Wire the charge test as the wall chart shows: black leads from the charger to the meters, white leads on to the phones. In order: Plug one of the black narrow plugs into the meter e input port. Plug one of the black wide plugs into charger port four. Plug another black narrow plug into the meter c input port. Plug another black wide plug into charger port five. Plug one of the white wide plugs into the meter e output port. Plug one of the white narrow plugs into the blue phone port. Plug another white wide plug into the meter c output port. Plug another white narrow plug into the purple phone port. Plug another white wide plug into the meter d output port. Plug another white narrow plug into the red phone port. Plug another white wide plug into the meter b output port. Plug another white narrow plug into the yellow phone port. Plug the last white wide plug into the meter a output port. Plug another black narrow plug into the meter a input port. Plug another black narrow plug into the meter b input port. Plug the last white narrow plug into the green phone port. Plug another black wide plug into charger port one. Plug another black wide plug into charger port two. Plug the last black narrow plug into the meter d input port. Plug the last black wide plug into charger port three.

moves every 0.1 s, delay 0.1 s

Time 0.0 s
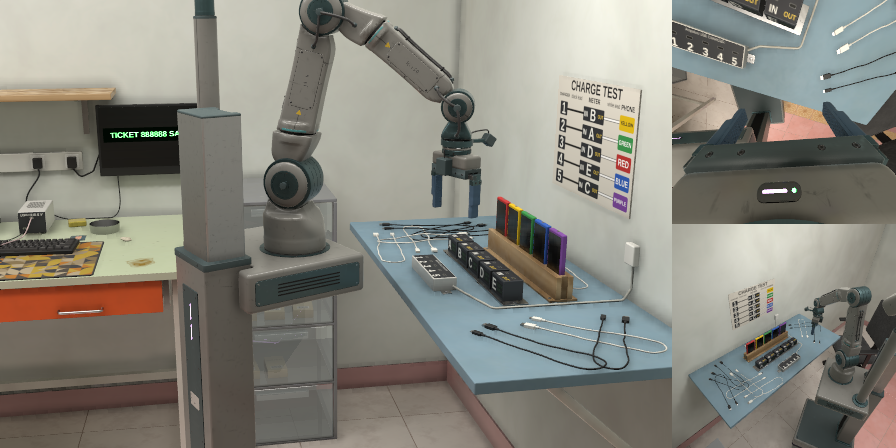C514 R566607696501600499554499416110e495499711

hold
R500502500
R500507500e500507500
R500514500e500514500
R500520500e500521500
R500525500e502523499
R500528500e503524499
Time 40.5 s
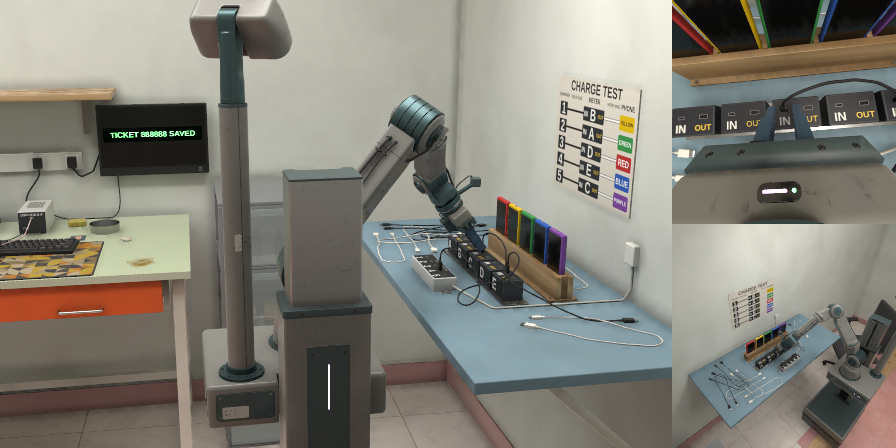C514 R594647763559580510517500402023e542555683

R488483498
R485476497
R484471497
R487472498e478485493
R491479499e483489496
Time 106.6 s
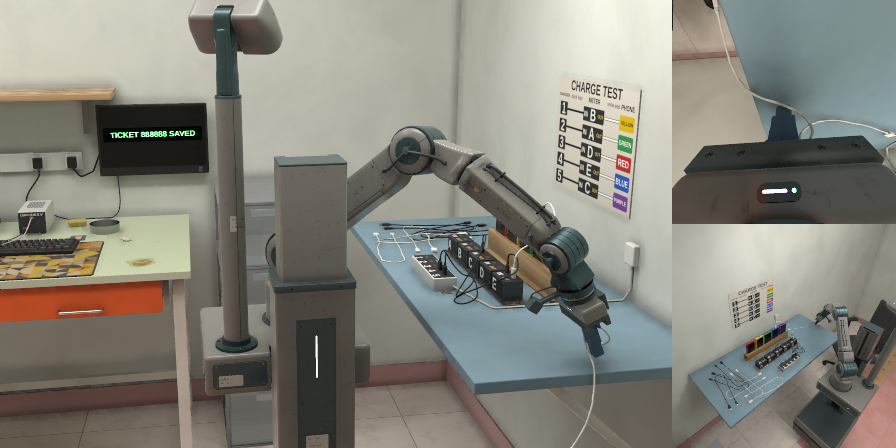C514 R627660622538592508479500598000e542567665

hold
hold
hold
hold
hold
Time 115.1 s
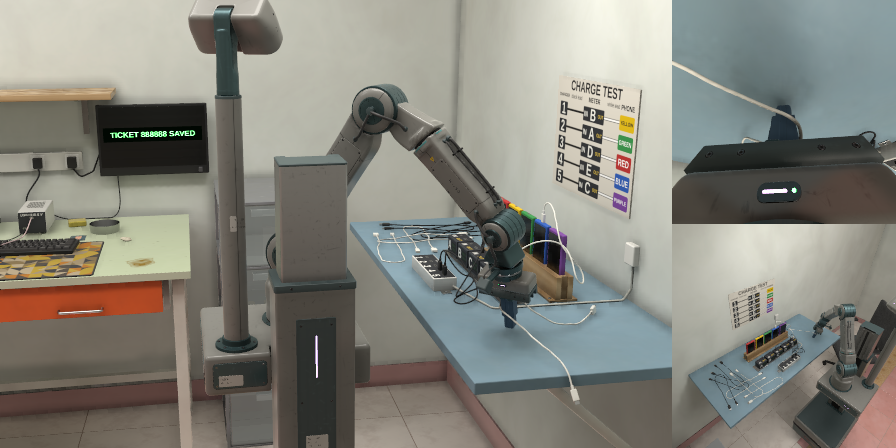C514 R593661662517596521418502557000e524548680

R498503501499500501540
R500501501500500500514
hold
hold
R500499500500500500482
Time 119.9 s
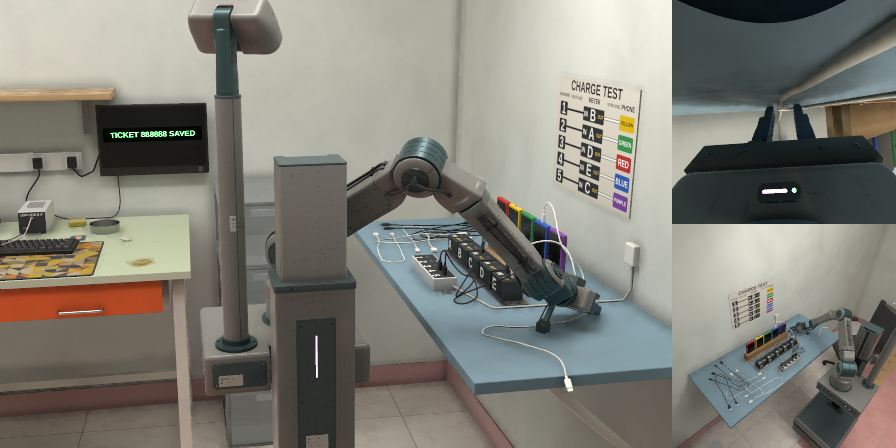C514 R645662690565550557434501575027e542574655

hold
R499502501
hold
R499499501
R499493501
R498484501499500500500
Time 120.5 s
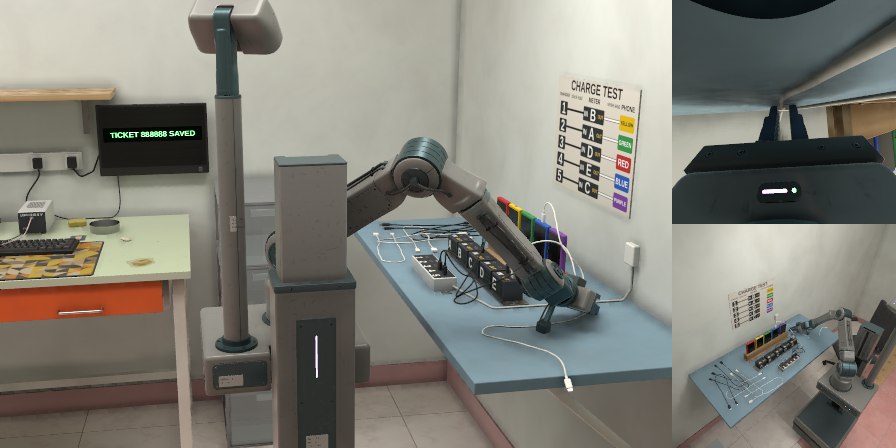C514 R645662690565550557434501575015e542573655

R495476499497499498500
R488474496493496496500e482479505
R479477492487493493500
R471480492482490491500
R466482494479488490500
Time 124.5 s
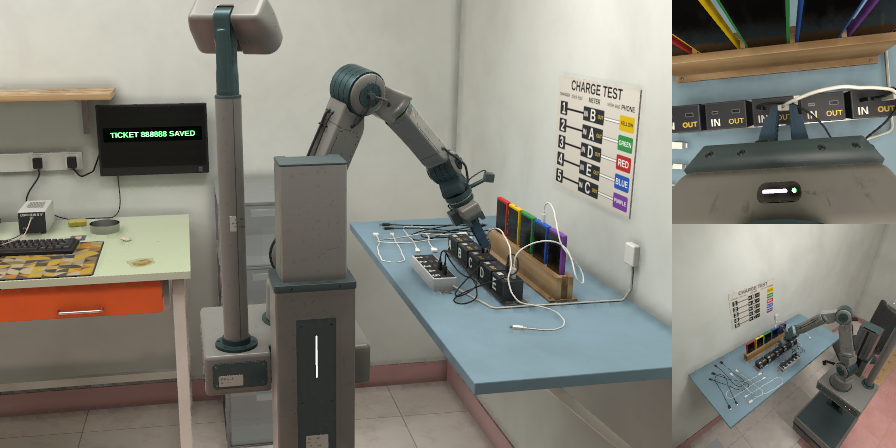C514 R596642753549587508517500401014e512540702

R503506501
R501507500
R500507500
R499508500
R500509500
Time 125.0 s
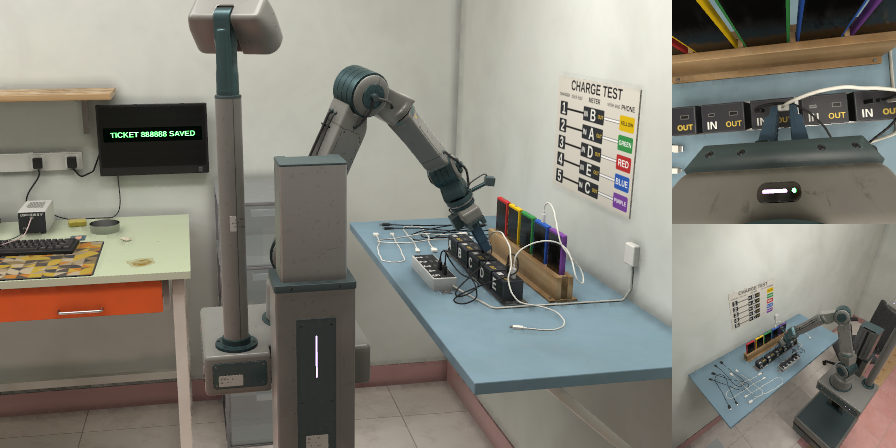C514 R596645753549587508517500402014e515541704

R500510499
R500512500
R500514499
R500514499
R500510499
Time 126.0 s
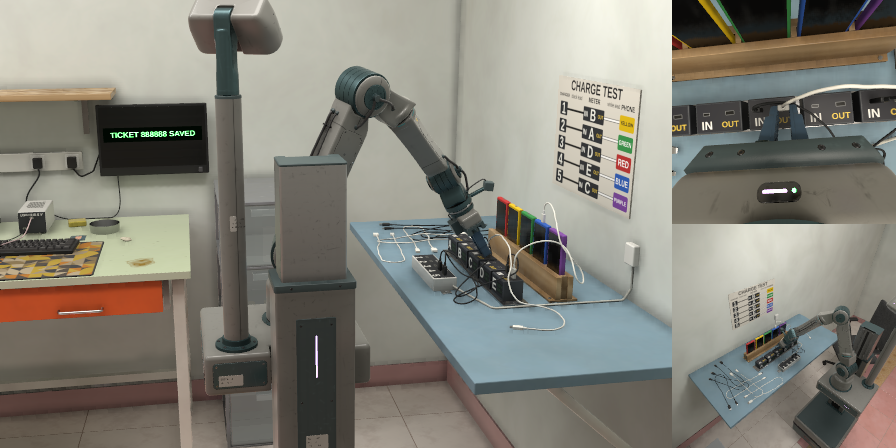C514 R596648753550586509518500402014e515541704

hold
R500498499500500500510
R500498499500500500509
hold
hold
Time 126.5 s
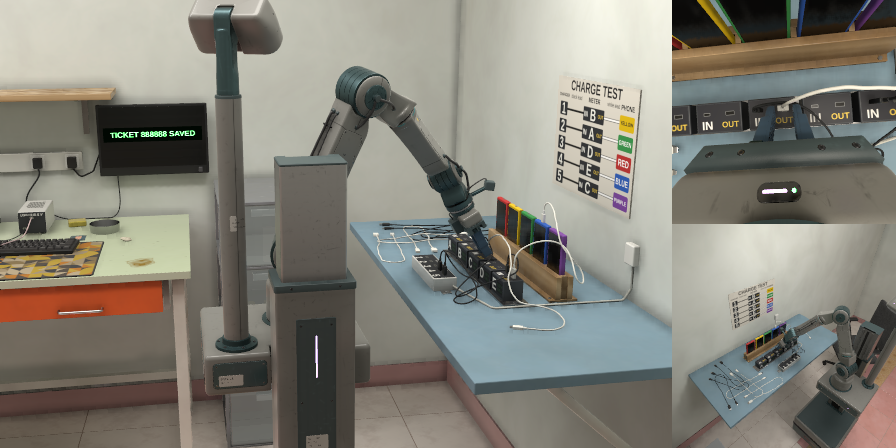C514 R596647753549587509518500402023e515541704

R499499500
R497495500
R494490499
R490481498
R486474497
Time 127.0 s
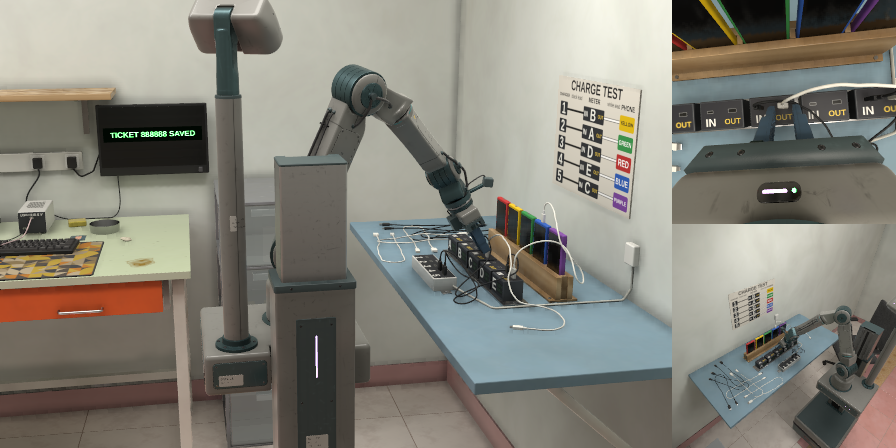C514 R594643753549587509518500402023e511540703

R483466492501501502500
R481464484501501505500
R480468470502503510500
R480477458504504515500
R485487451505505519500
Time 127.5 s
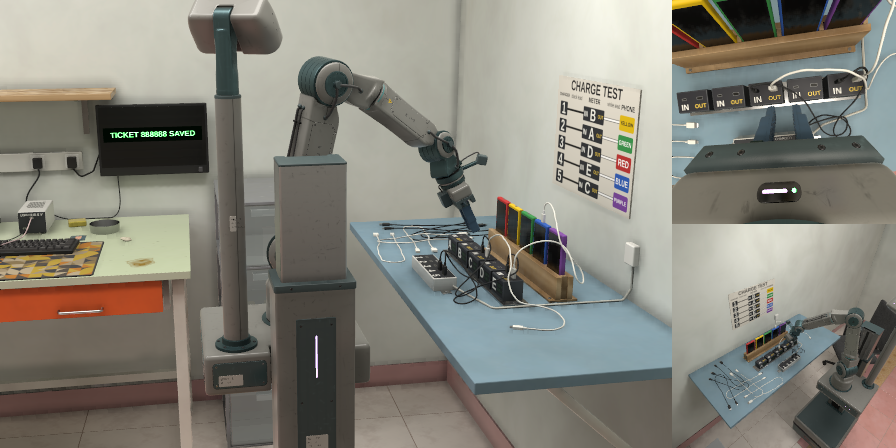C514 R585628741539591509513504401023e492535701

R492496446505505520500
R500504442505506522500e523504478
R504509438504507524500e538508468
R508512436503508525500e547513461
R510514438502507524500e550518460
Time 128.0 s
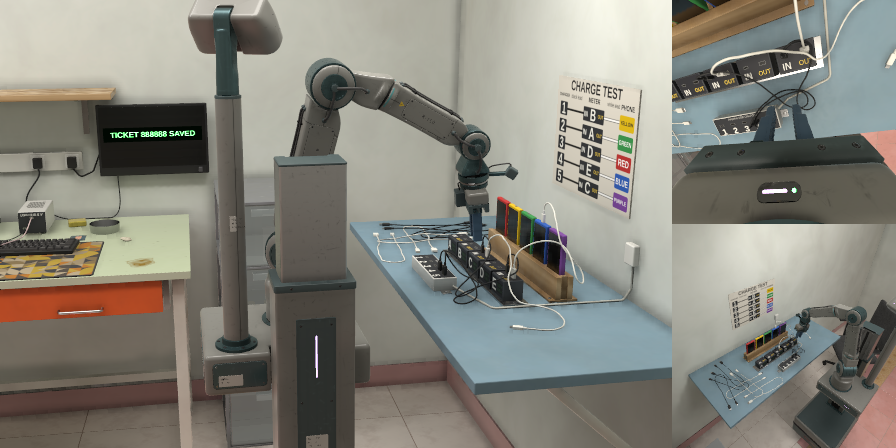C514 R585629712504599514499514401023e502537690

R511515442501507523500e550523461
R513516445500507522500e549528463
R515518447499506521500e551534466
R518521446499506521500e553541468
R522524448498506521500e556548472
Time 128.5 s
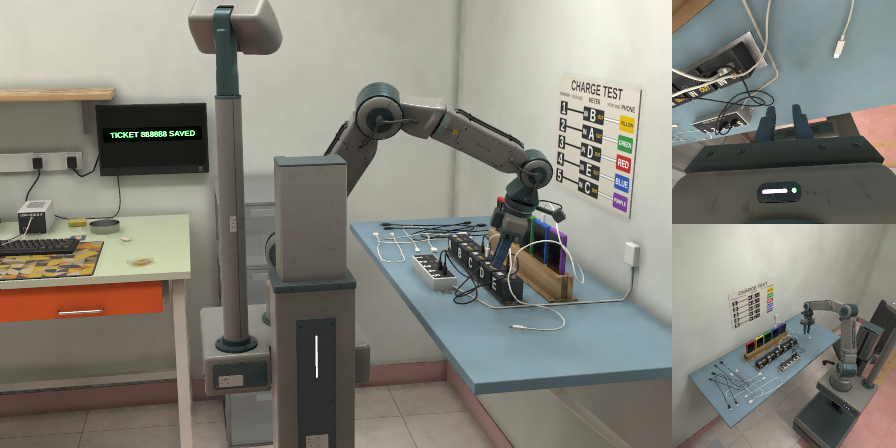C514 R592638684468593516482511402023e528552672

R526527453498505520500e556554477
R528530461498504517500e553558484
R528530468498503513500e547559490
R523525477498502510500e536551496
R517517486498501506500e525537499
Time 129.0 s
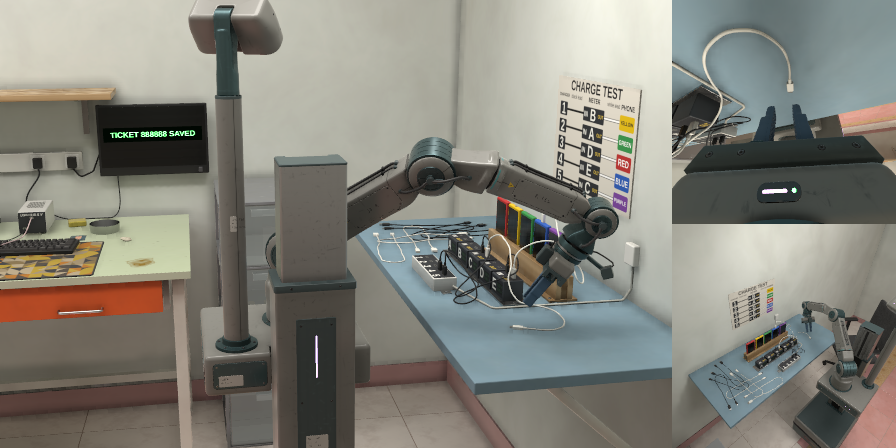C514 R605651665445582517473502404023e553580665

R509509493499501503500
hold
hold
hold
hold
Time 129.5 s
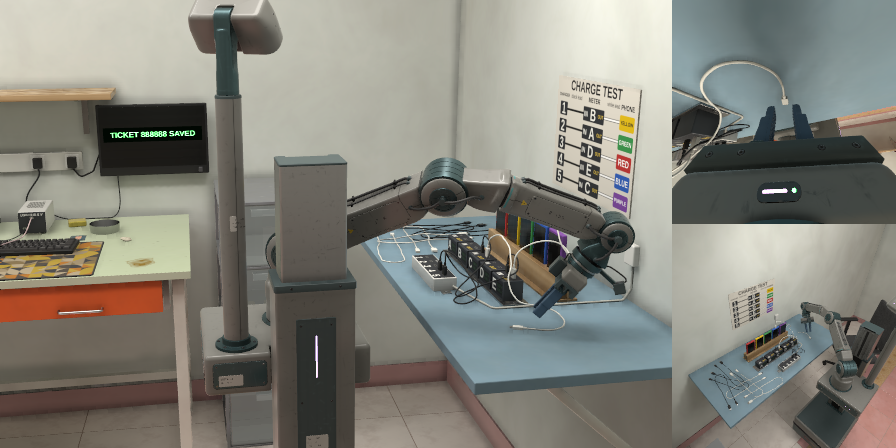C514 R607654664443580517472500404023e556586665

hold
R496501501500499500500
R492503502
R487507504499499500500
R485511504499499500500
R485514504
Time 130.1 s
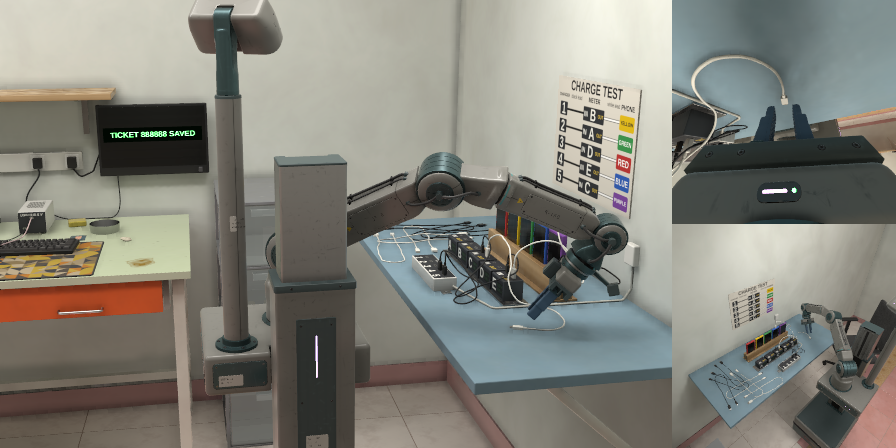C514 R603656665443580515474499404023e554582664

R487515503500499500500
R491514503
R496511501
R499508500
R500505500
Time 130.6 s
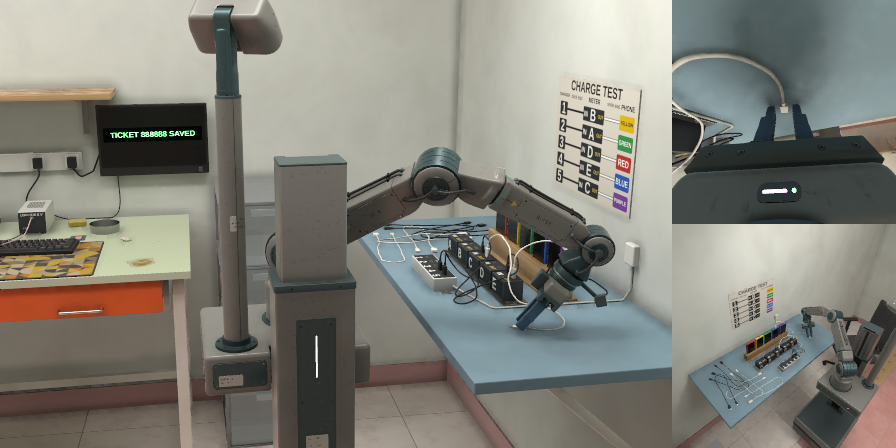C514 R599663666442580515475499403023e553580664

hold
hold
R500501500500500500476
hold
hold
hold
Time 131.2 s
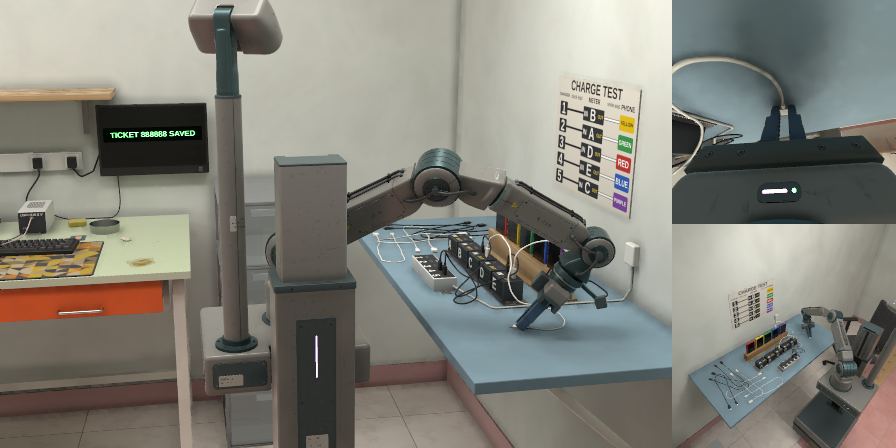C514 R599663666442580515475500403011e553581664

R499498500
R499493500
R500482501500500499500
R502469504501500497500
R505460509502499492500e483476503
R508456515503498486500
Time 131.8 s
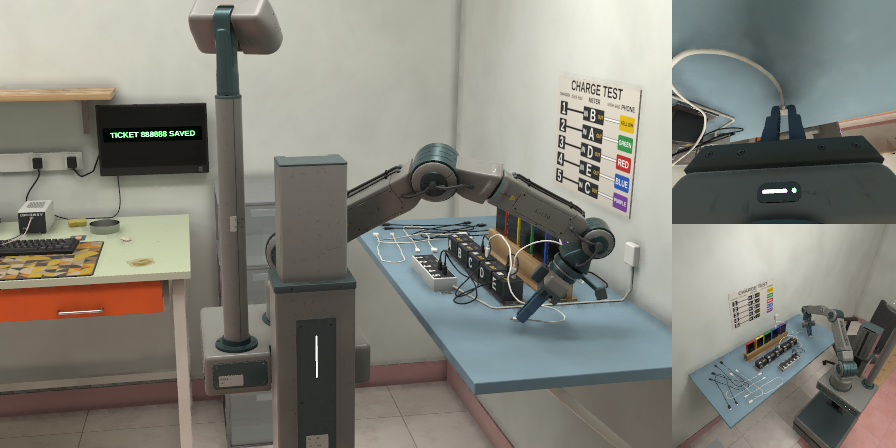C514 R599654667445582515475501403011e549574665

R512457522504497480500
R515460530504496475500
R517465534503496471500
R518470535503496470500
R518473535503495470500e461468513
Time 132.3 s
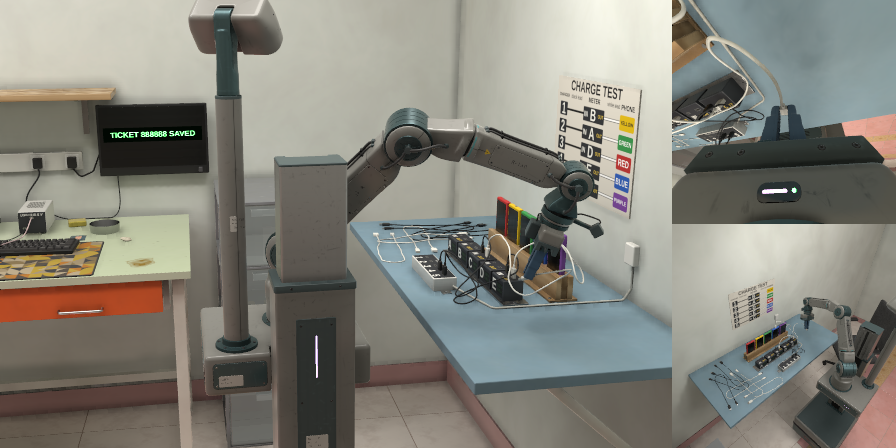C514 R606635680480596518484515402011e531555671

R518475534501495471500e462472514
R517475534500495471500
R517475535499496471500
R517475534498496471500
R518474534497496471500
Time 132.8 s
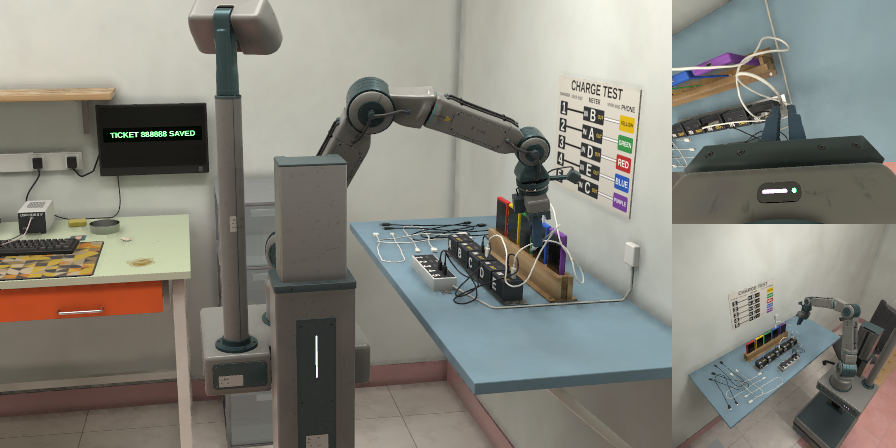C514 R616621699531593519504519402010e513542680

R518474534496496470500
R519475536495496469500
R518479534494497470500
R518487530493498474500
R518499523495499480500
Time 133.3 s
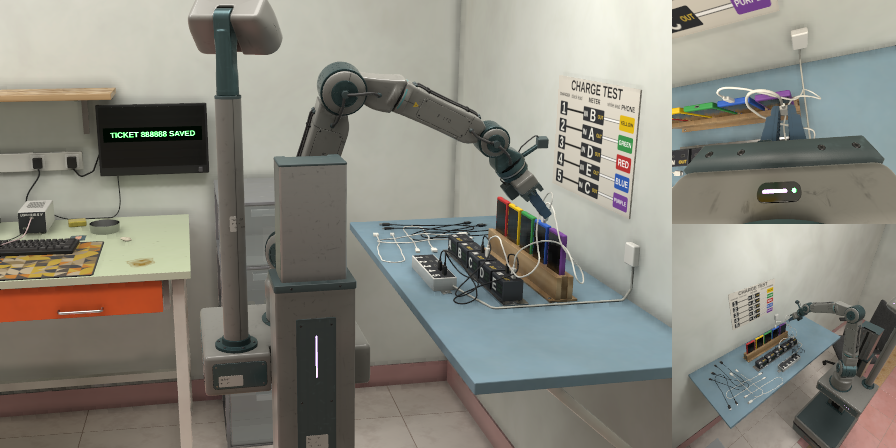C514 R623610714569571515515506401010e502537692

R518510516497499488500
R515516509499499494500
R511515503
R506510501
R503504500
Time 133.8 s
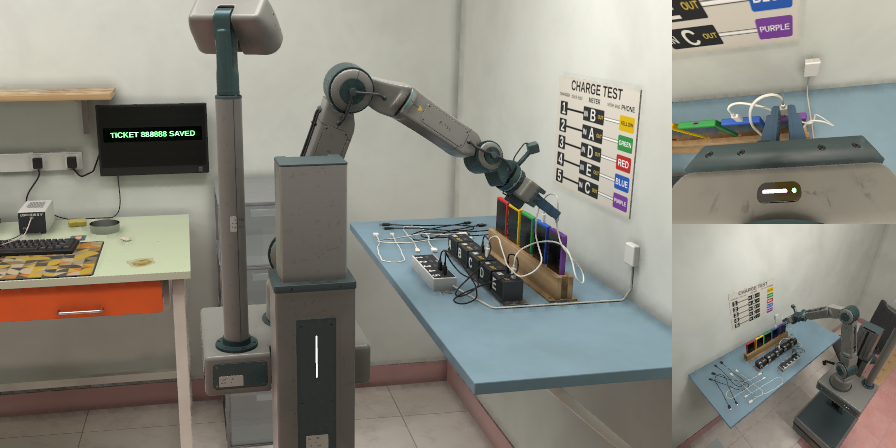C514 R631615721579560514518500402010e508539698

hold
hold
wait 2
R499494500
R499488500
R501486500
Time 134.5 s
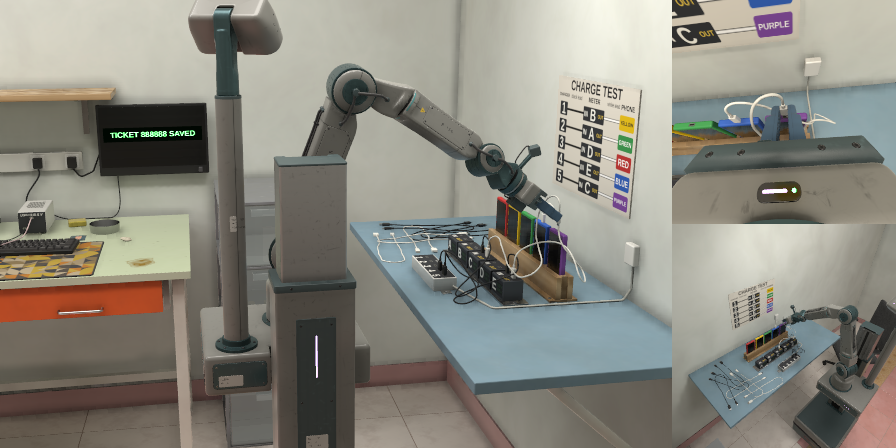C514 R631614721579560514517500402010e508539697

R504490500
R506497501
R506503501
R504508501
R501510500
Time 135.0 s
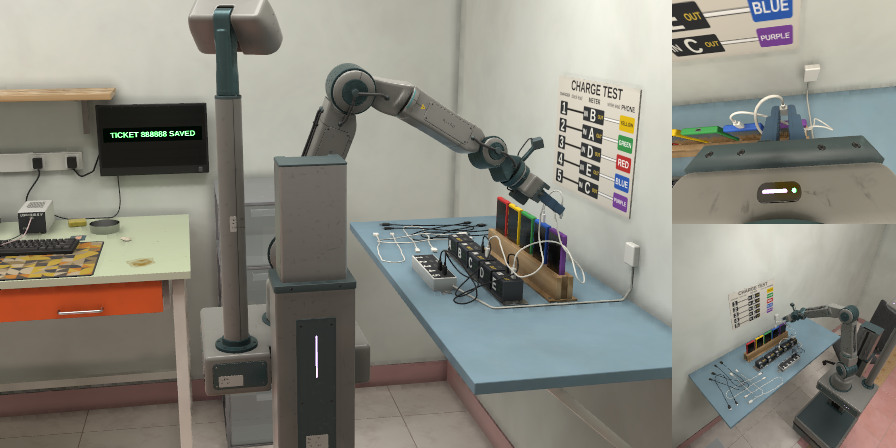C514 R633613721579560514517500402010e509539697

hold
R499503500
hold
hold
R501505500
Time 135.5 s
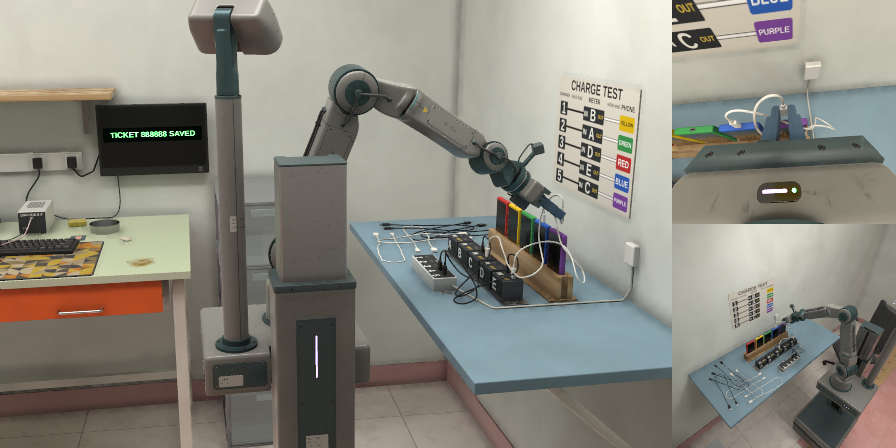C514 R633614721579560514517500402010e510539698

R501509500499500499500
R501511500
R499509501
R499506499
R498503500
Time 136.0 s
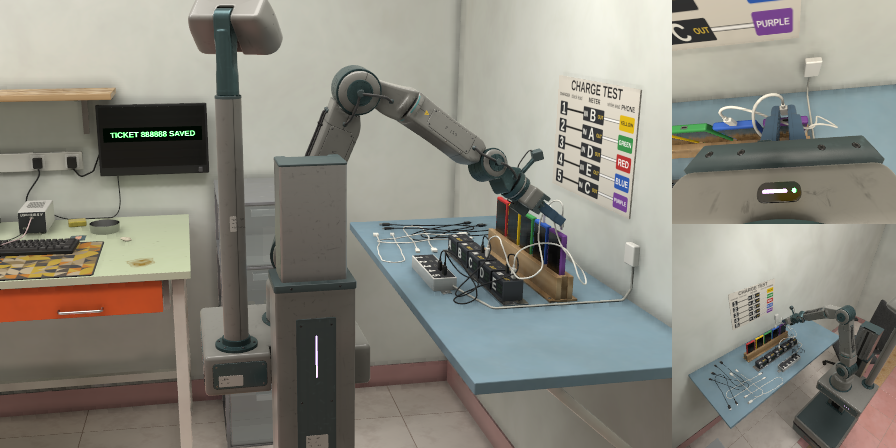C514 R633619721579559514518499402010e512540701

R497501499
R496500500
R497500500
R497500500
hold
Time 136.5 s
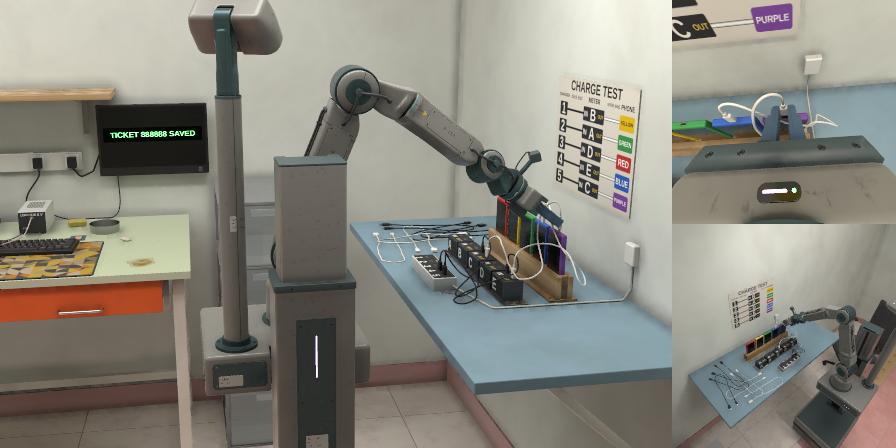C514 R632619721579559513517499402010e510539701

hold
R500502500
R500504500
R500507500
R500509500
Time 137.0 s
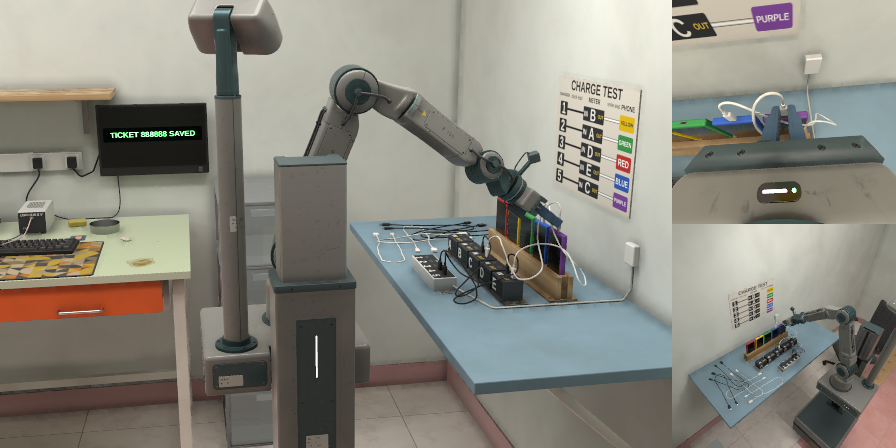C514 R631619721580559514518499402010e510540701

R499512500
R499514500
R500514500
R499510500
R500507500
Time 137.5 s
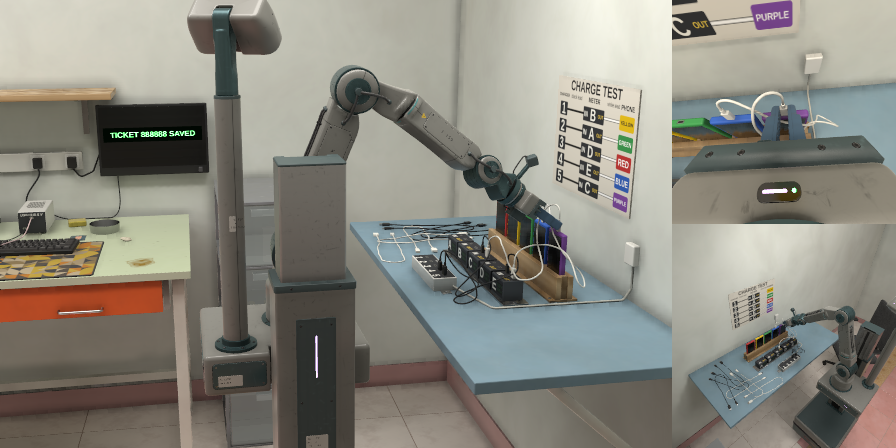C514 R631621721581557514518499402010e511540703

R500503500
R500500500
R500498500
R500497500
hold
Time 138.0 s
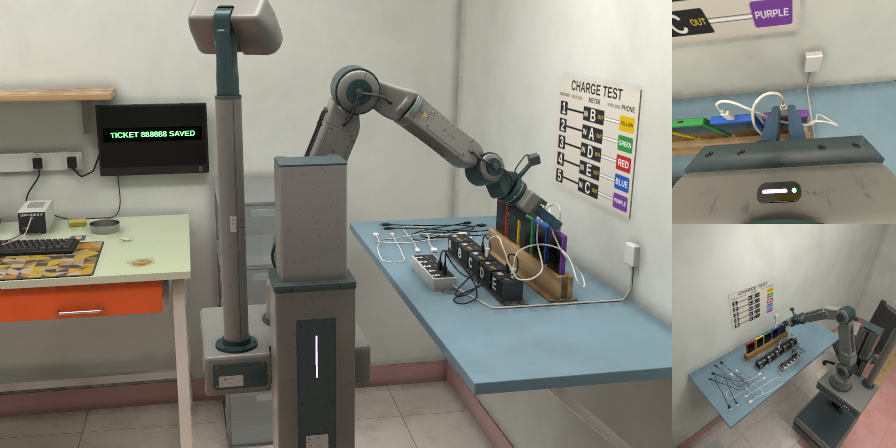C514 R631620721579560513517499402010e511540701

hold
hold
R500501499
R499503499500501500513
R499503500
R499501501500500500500
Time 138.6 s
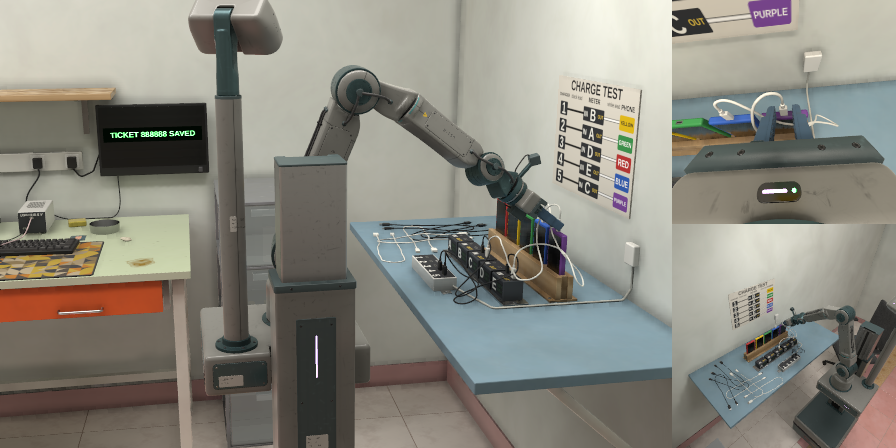C514 R631621720579560513517499401023e511540702

hold
hold
R497498500
R493494499
R486487498
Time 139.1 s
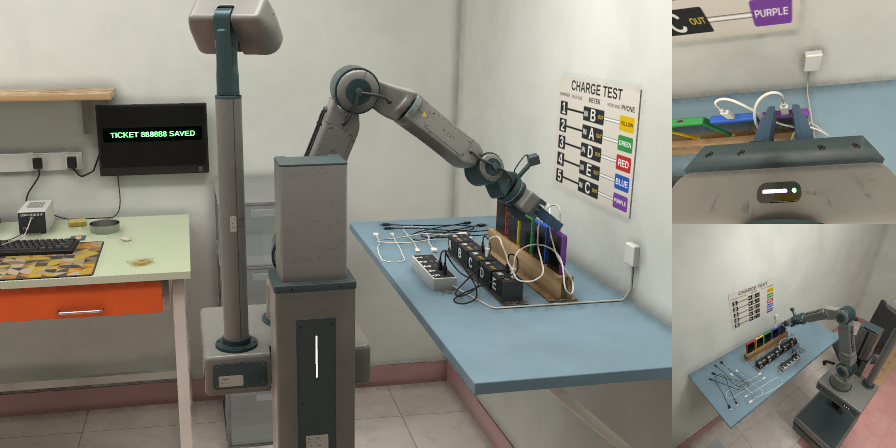C514 R630620720579560513517499401023e509539701

R481481497
R481475497
R483474497
R488477499
R492483500
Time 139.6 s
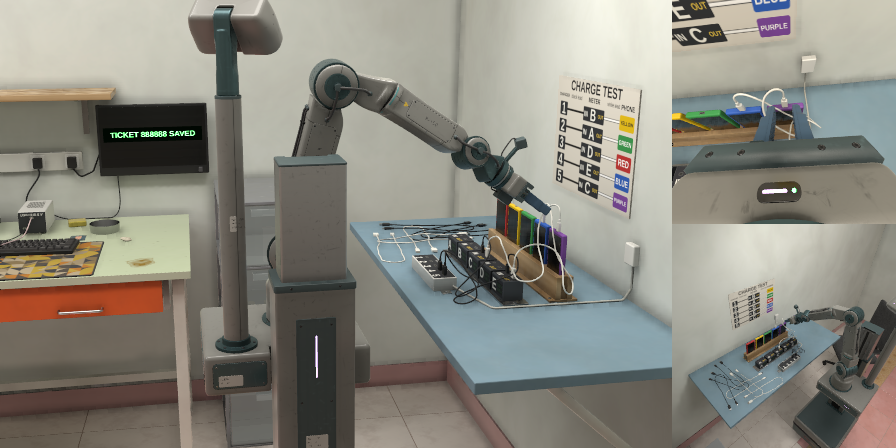C514 R622609719579560513517499401023e497536697

R497491500
hold
R500500500
hold
hold
B502500500
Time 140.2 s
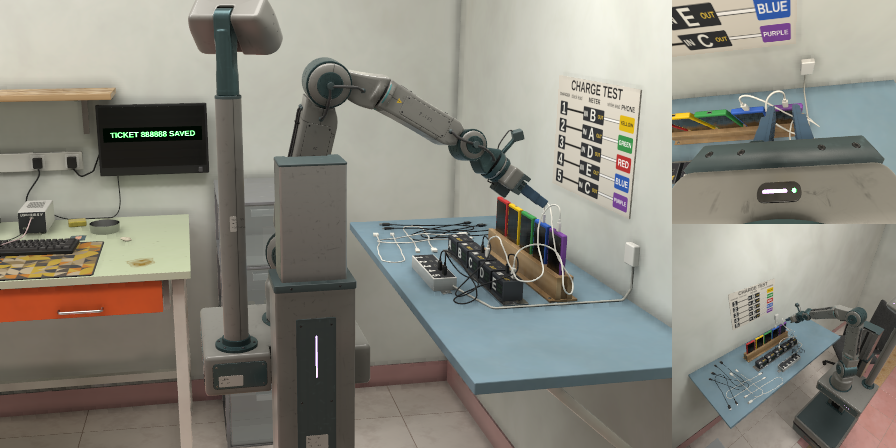C514 R621607719579560513517499401023e496536697

B508500500
B518500500
B529500500
B538500501
B546500501
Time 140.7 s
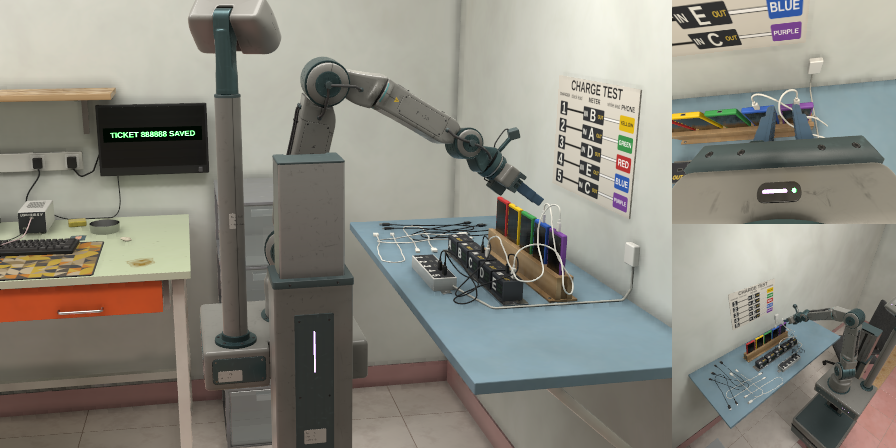C514 R619607729579560513517499401023e494536707

B554500501
B561500500
B567500500
B571500500
B574500500
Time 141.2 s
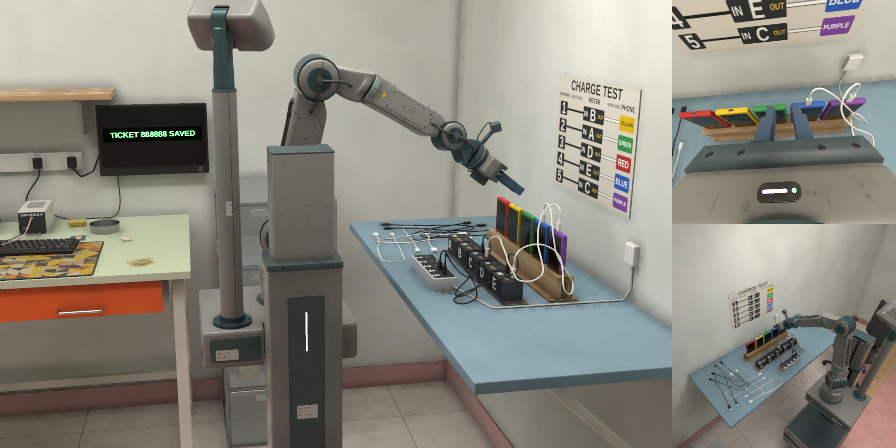C514 R613607759579560513517499401023e488536737

B575500500
B575500500
B574500500
B572500500
B568500500
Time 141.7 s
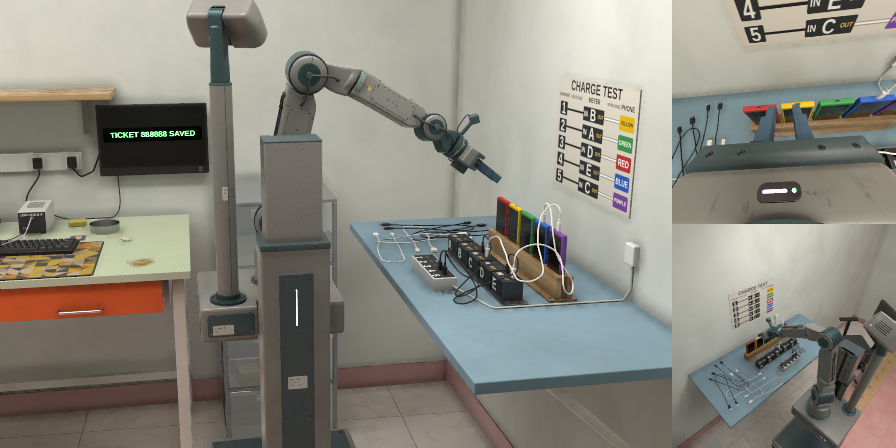C514 R606607796579560513517499401023e481536774

B562500501
B555500501
B548500500
B540500500
B531500500
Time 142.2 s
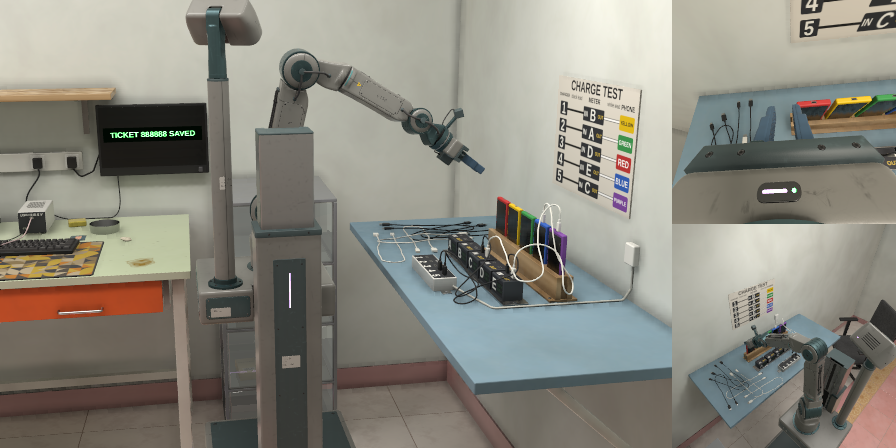C514 R601607823579560513517499401023e476536800

B522500500
B512500500
hold
hold
hold
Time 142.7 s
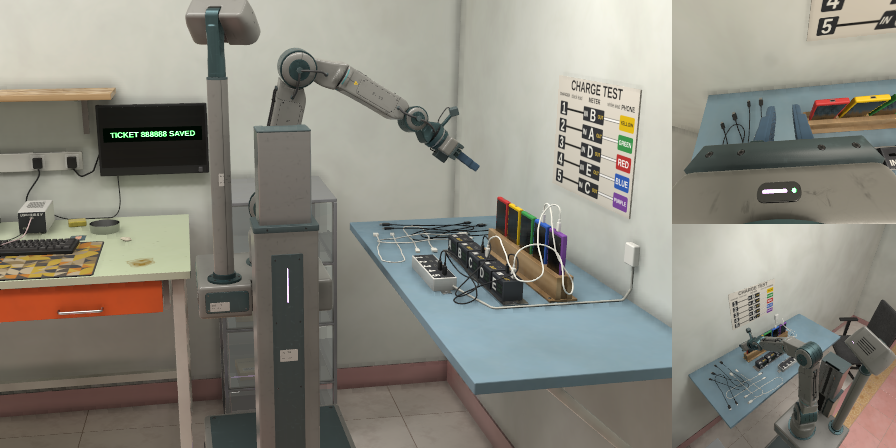C514 R600607828579560513517499401023e475536806

hold
hold
R500500500500500500503
R499501500503502503500
R497503500506504506500
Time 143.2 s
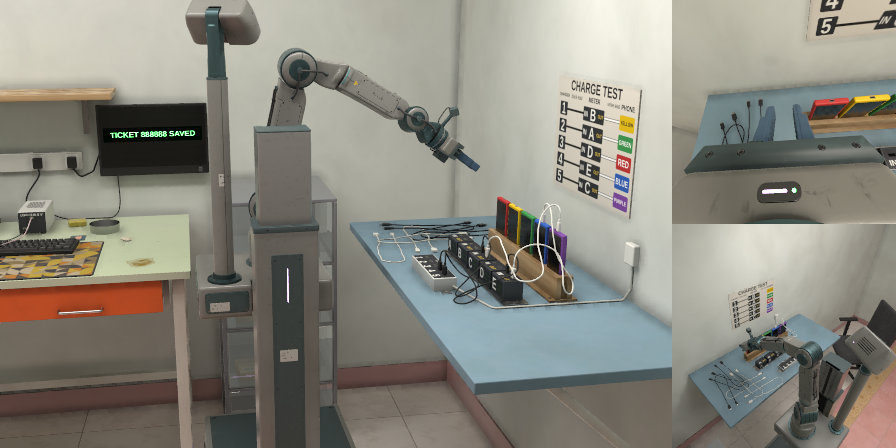C514 R600607828578561513515502401026e475536806

R495505500511508510500
R494507501515511514500
R493508501517513516500
R493508500516514516500
R493508500515515517500
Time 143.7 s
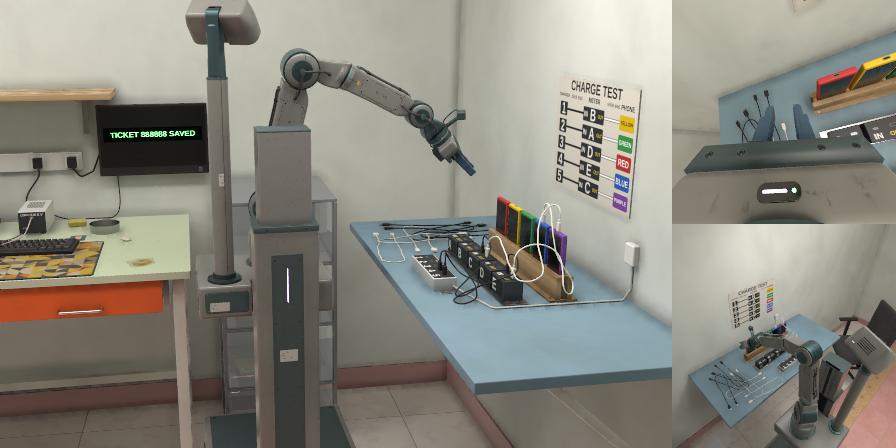C514 R597610828566574516495525403026e478536804

R492508501515516518500
R492509500515517518500
R492508501514518518500
R492507501512519519500
R492508501511520520500
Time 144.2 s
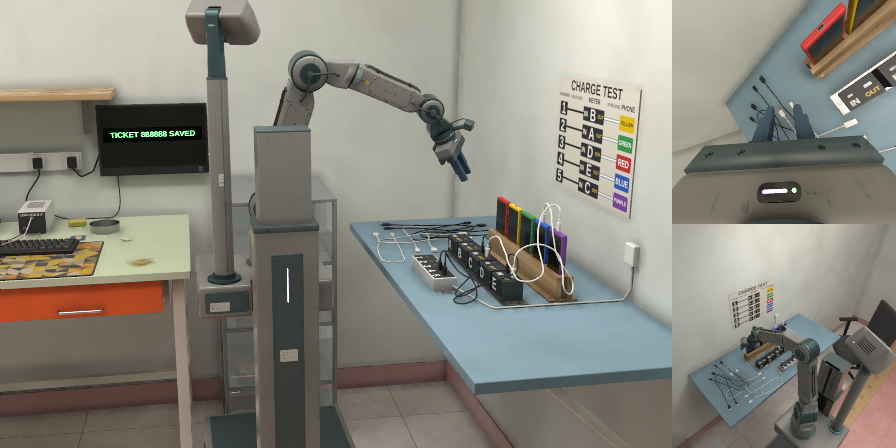C514 R593614829546587519457540419026e484538803

R491508500510520519500
R491508500509520519500
R491507500508521519500e518507494
R492507500507521519500
R492507499505520518500
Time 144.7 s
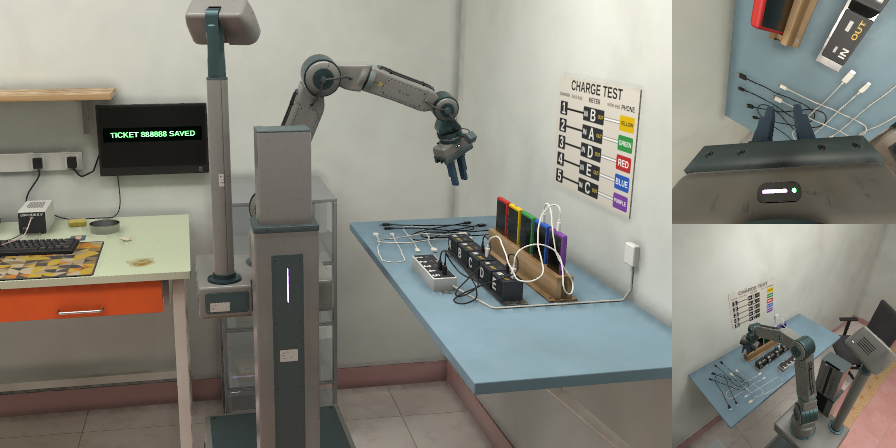C514 R589618829522595521420530448026e492541801

R492506500504519518500
R492506501502520518500
R492506500501520518500
R494505500501516514500
R496503500501510509500
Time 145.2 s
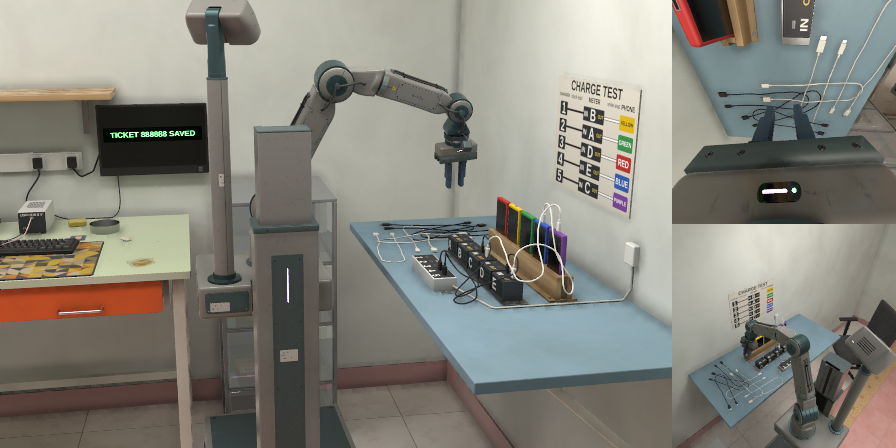C514 R585621829500598521402505478026e501545801

R498501500500505505500
hold
R500500500
hold
hold
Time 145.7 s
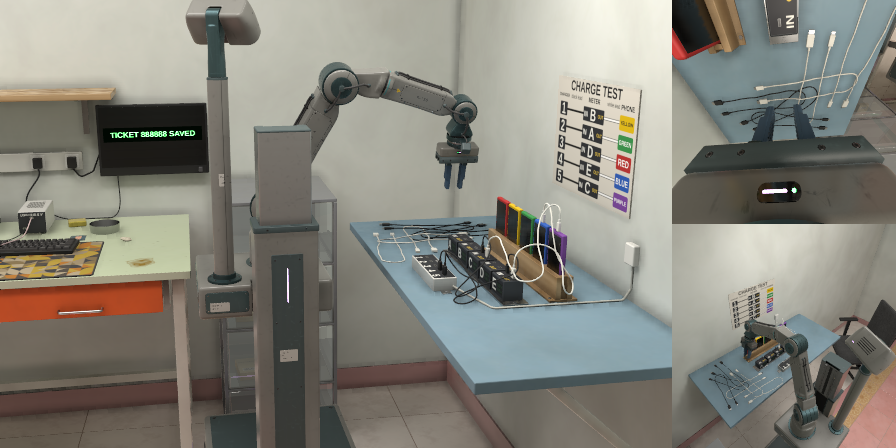C514 R585621829497598521401500483026e502545801

R500500500
R499501500501500500500
R493504502503501500500
R486509504506502500500
R472519508512503500500
R461526512517503500500
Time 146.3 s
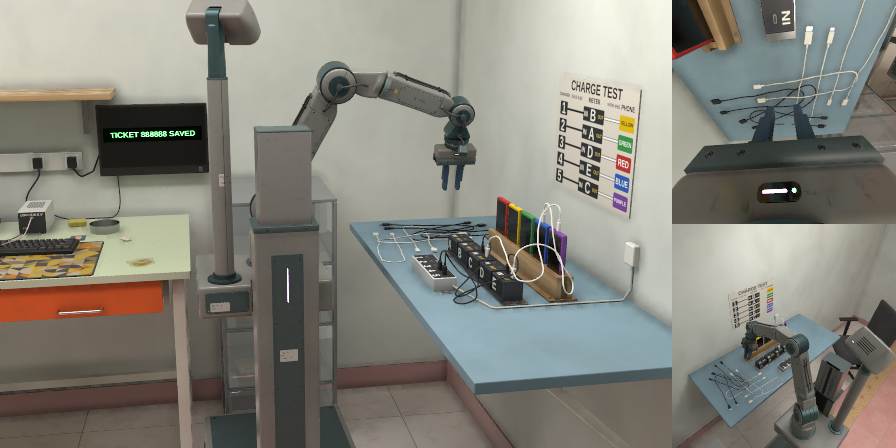C514 R581624830497596527401501484026e498543800

R454530514520504500500
R453530514521504501500e478492489
R453531514522504502500e484496487
R453531513522504502500e491499486
R453531514523504502500e499502483
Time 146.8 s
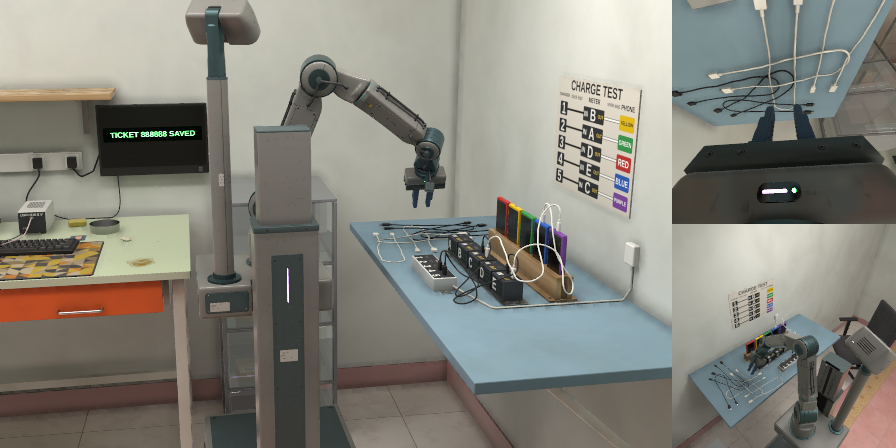C514 R558639836499581559400504492026e488540795

R453530513523504502500e507506476
R454529512522504502500e515511470
R456526512520503502500e520516466
R466520509514502502500e518516470
R478513505509501501500
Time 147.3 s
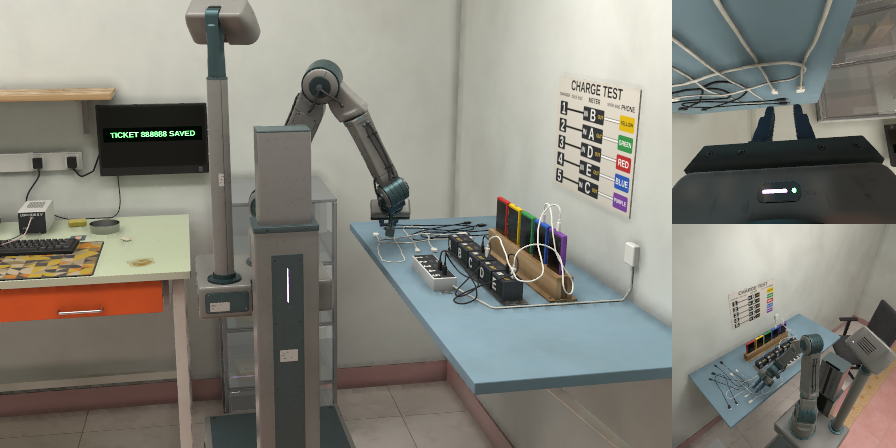C514 R535654843501555584400502500026e495546781

R489506502
R496502501
hold
hold
hold
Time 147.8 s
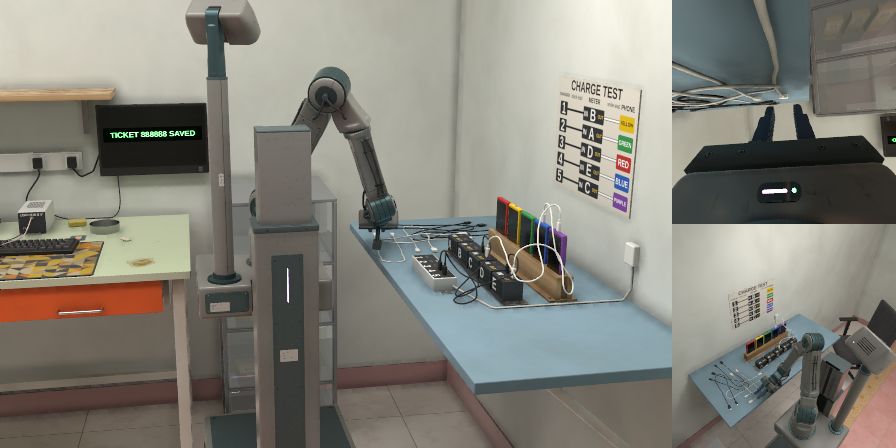C514 R531656843501550586400501500026e497547778

R500500504500499500500
R500501508500497500500
R501504515500495500500
R501506520500495500500
R501508520500495500500
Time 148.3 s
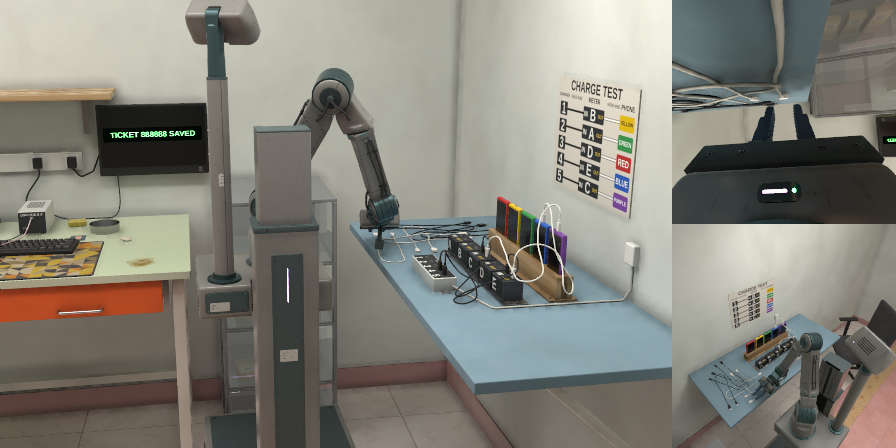C514 R531658849496550586400501495026e501549779

R500509516
R499511510
R499511506
R500508502
R500505500
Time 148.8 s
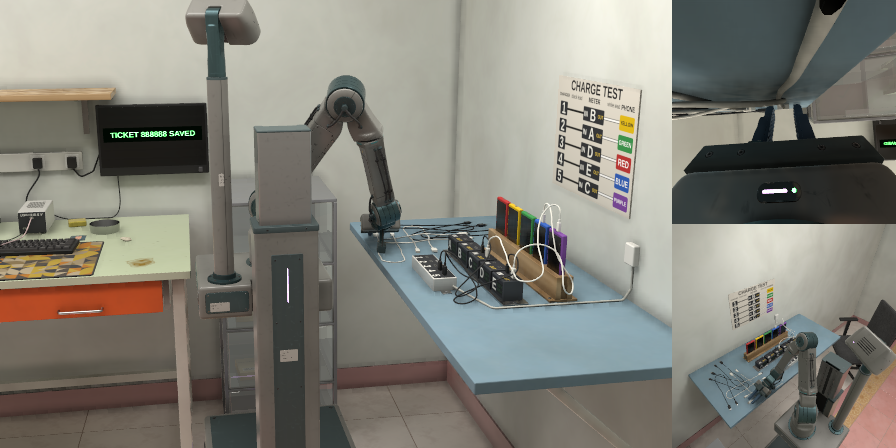C514 R531663854494550586400501492026e508553778

R500502500499500500500
hold
hold
R500502500499500500474
hold
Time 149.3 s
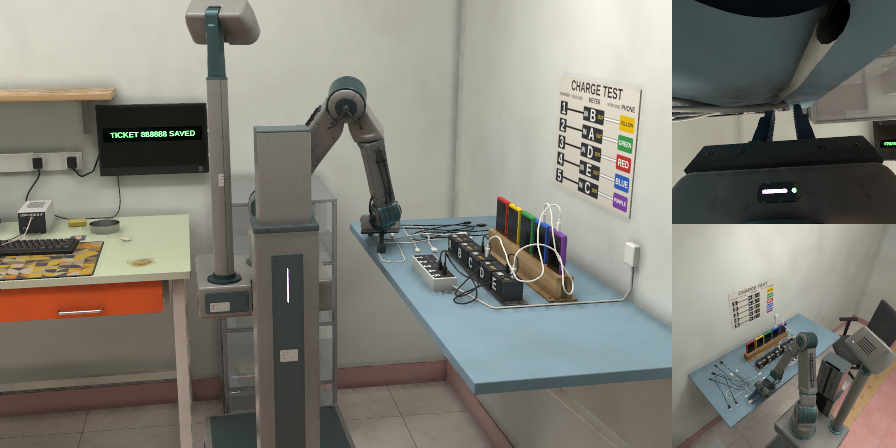C514 R531663854494550586400501492024e508553778

hold
hold
hold
Re502499508
R500503500e504496518
Re504494526
